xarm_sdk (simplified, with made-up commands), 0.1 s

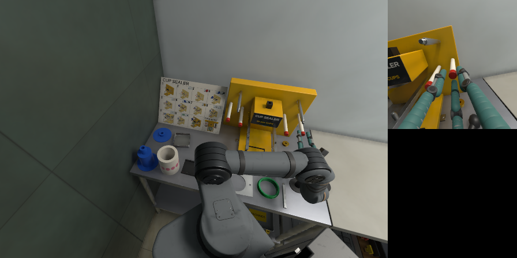R 200 -617 194, 70 -72 -1, -62 -61 50, 31. Base. Head -31 48. Camera 8 129 858, 57 -34 -75, -51 -86 0
arm.set_servo_cartesian([200.2, -616.8, 193.8, 90.7, -59.9, 43.7])
arm.set_gripper_position(209)
base.move(0.0, 0.0, 0.0)
head.move(-30.7, 48.4)

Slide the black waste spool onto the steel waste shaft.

arm.set_servo_cartesian([197.2, -614.1, 193.9, 90.8, -59.8, 43.7])
base.move(-0.2, -0.1, 0.0)
